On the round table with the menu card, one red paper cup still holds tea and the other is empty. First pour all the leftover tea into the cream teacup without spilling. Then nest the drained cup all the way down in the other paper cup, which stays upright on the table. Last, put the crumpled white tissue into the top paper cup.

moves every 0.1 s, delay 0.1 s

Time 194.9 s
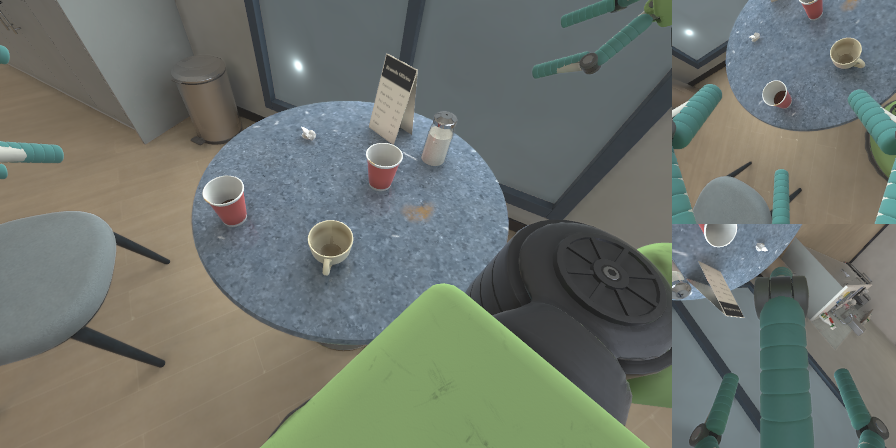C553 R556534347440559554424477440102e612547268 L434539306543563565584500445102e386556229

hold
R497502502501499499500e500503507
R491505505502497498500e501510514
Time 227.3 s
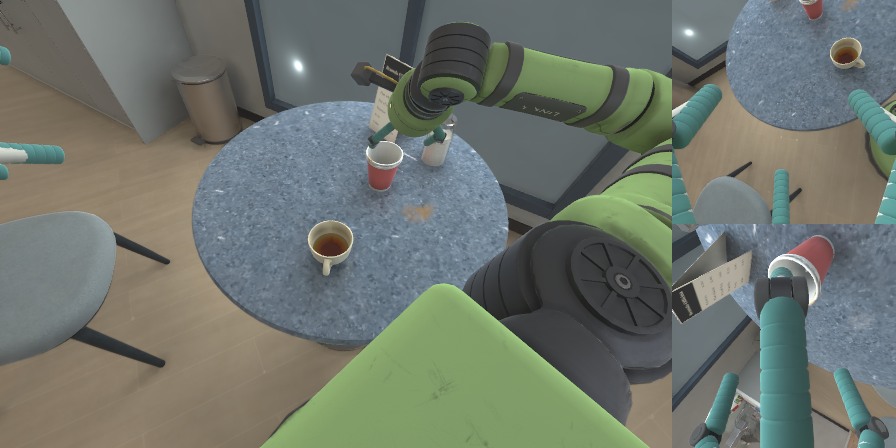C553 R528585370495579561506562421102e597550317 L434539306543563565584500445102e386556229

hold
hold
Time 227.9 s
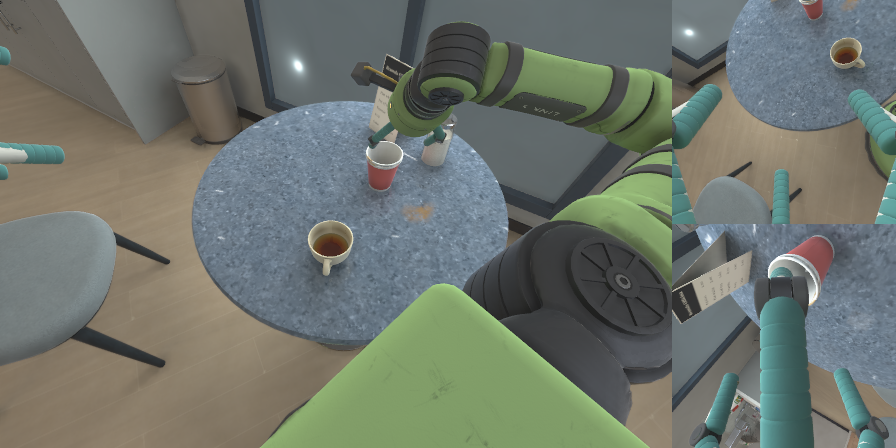C553 R528585370495579561506561421102e597550317 L434539306543563565584500445102e386556229

hold
hold
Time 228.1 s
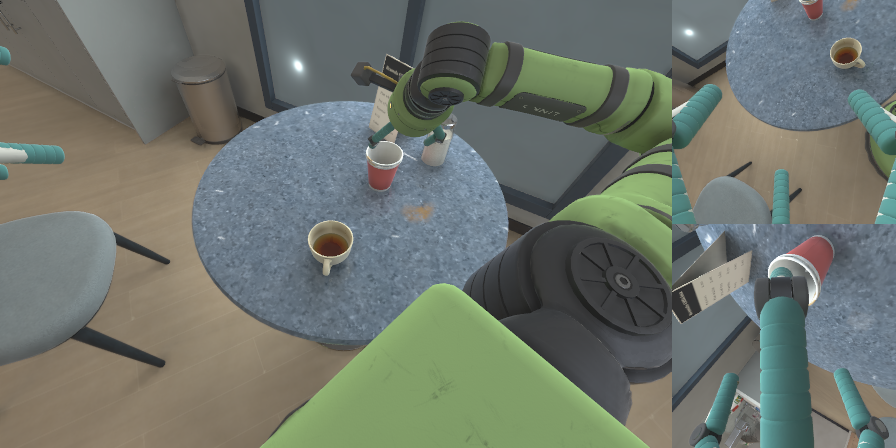C553 R528585370495579561506561421102e597550317 L434539306543563565584500445102e386556229

hold
hold
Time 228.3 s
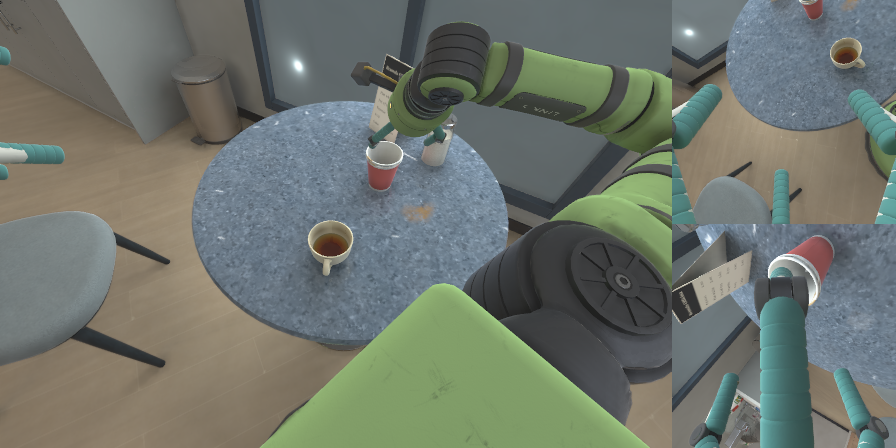C553 R528585370495579561506561421102e597550317 L434539306543563565584500445102e386556229

done
